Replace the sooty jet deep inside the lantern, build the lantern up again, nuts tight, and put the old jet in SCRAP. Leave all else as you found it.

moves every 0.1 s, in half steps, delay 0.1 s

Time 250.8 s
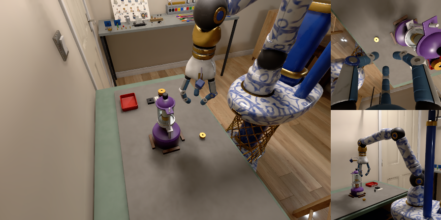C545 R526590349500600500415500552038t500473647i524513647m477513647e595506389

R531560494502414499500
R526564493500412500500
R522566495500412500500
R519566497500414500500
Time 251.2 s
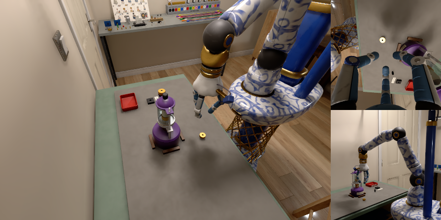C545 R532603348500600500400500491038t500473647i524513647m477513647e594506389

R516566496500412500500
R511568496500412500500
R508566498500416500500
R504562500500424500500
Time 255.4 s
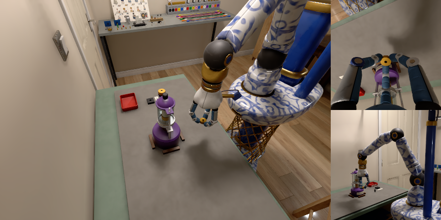C545 R531605345500600500446500416018t500483646i515509646m485509646e591507389

R453406485500512500500
R446410481502512499500
R438418479502510499500
R433426478500510500500
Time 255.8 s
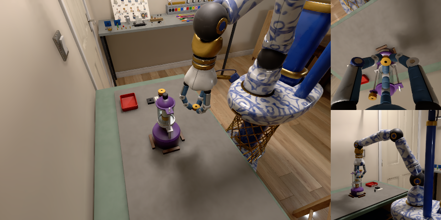C545 R520586341500600500439500420018t500483646i515509646m485509646e587509387

R428436478500510500500
R428448478500510500500i486490492
R436468478500508500500
R449486482498506501500
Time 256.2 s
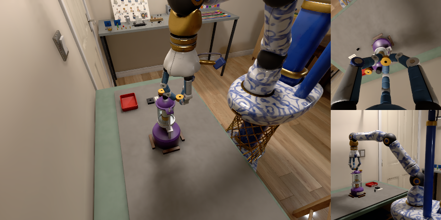C545 R506574337501600500434501425018t500483647i515508646m485509646e574519380

R469502490
R486510496
hold
hold
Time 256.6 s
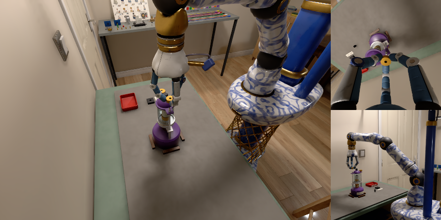C545 R502575335500600500433500426018t500483647i515508646m485509646e570523378

R500500500
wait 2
R498504501
R497508499
R497512499
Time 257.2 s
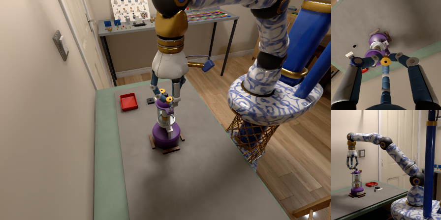C545 R501576335500600500433500426018t500483647i515508646m485509646e570523378

R499512498
R500510500
R498510501
R498508501
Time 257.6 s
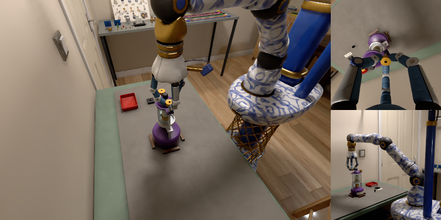C545 R501579335500600500433500426018t500483647i515508646m485509646e570523378

R500508500
R500508500
R500508500t500513493i485492492
R500506500
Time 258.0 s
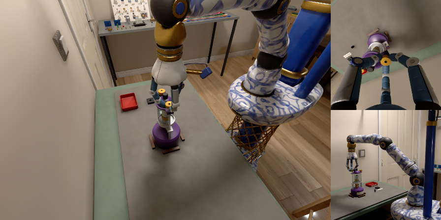C545 R501581335500600500433500426018t500483646i515508646m485509646e570523378

R500506500
R500508500
R500508500
R500506500
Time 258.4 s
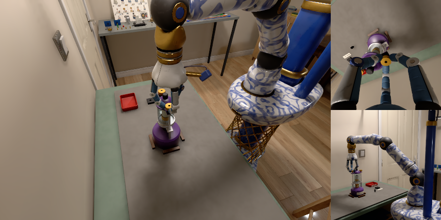C545 R501582335500600500433500426018t500483646i515509646m485509646e570523378

hold
R500502500
hold
hold
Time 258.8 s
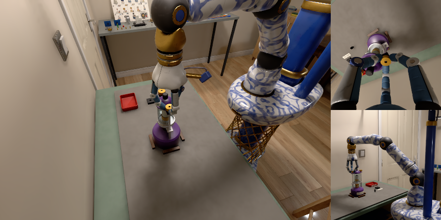C545 R501583335500600500433500426019t500482647i515509647m485509647e571523378

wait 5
Rt500510496i488492494m514493493
Rt500504499i495497498m505497498
Rt500499500i500501500m499500500
Ri501501500m499501500
Rt500499499i501501499m499501499
Rt500498499i502501499m499501499
Rt500496500i503502500m497502500
Rt500497500
Ri503501500
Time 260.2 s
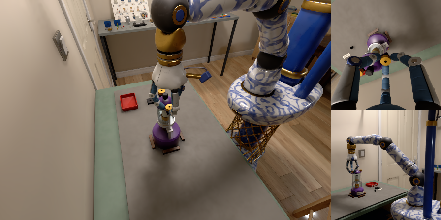C545 R501583335500600500433500426029t500477646i519511646m481511646e571523378

Ri502501500
Rm499501500
Rt500499500
hold
R500498500t500501500i499499500m502499500
R500488500t500504500i496498500m504498500
R501476502
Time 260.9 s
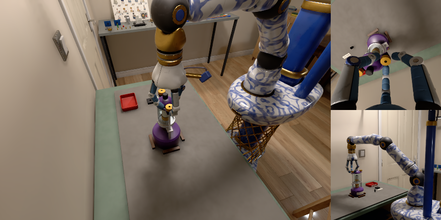C545 R501582335500600500433500426028t500478646i520511646m481511647e570523378

R501476502t500504500i496498500m504498500
R500484500500496500500t500504500i496498500m504498500
R500494500502462499500i496498500m504498500
R500498500503420501500t500504500i496498500m504497500
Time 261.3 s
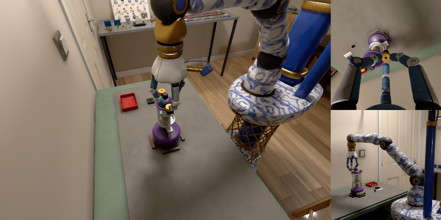C545 R501578335500600500442500419018t500483646i515509647m486509647e570523378

R498500501501398502500t500504501i496497500m504497500
R498500501500394500500t500504501i496497500m504497500
R500498500500394500500t500504500i496497500m505498500
R500500500500394500500t500506500i496498500m505498500
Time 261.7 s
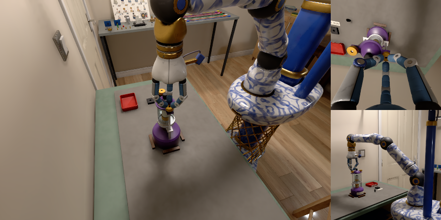C545 R501578335500600500514500401007t500488647i510506647m490505647e568523381

R501500502503392501500t500506500i495498500m505497500
R500500500503392501500t500505500i495498500m505497500
R500498500500394500500t500505500i495497500
R500498500500394500500t500505498i495497497m506496497
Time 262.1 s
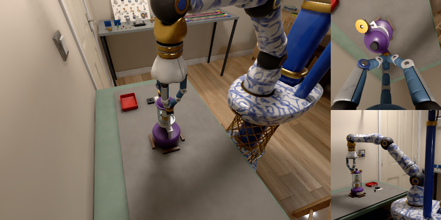C545 R501578335500600500580500440000t500492648i507504648m493504648e567523383

R500500500500392500500t500506497i493496496m507495496
R500500500500392500500i494497497m506496497
R500500500501394502500t500506497i493496497m507496496
R501500502501398502500
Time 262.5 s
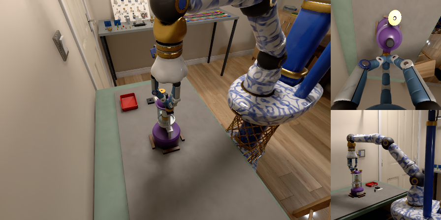C545 R501578335500600500599500515000t500493647i507504648m494504648e565523386

R500508500500434500500
R498518501500474500500i494496496
R500516500
Rm507496496
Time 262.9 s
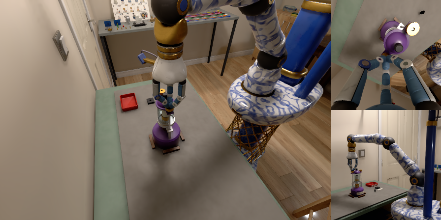C545 R501579335499600499590501544000t500493647i507503647m494503647e564523387

Rt500507497i492496496m508496496
Rt500510496i489494494m511494494
R499514498502506499500
R500514500501542497500
R500514500499586498500
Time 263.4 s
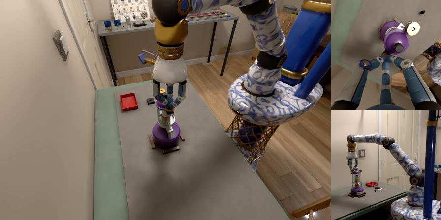C545 R501579335499600500592501540000t500494648i506504647m494504647e565523387

R500514500499610498500t500508495i490494494
R500514500501616497500
R498514501501614497500t500509495
R498514501499616498500i489494494
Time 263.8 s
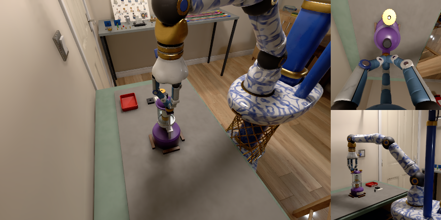C545 R501579335500600500593500464000t500494647i506503647m494504647e566522384

R498514501499616498500
R497514499501616497500
R497514499501616497500t500509496
R498516501500616500500
